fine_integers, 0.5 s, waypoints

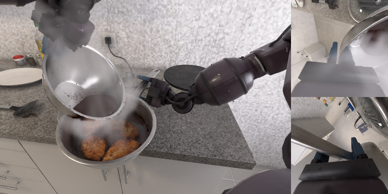R 599 -326 1040, 89 45 7, -21 54 -82, 62. L 590 -96 1225, 47 39 -79, -62 -50 -61, 15. Camera 192 -53 1341, 65 -49 -58, -60 -80 0
59915,-32594,103955,-9894,11490,-3948,6176,59036,-9596,122468,-22800,10815,-3553,1537

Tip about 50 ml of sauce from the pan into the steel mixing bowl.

59831,-32492,104361,-9292,11862,-3349,5246,58855,-9556,122717,-22820,10823,-3570,10
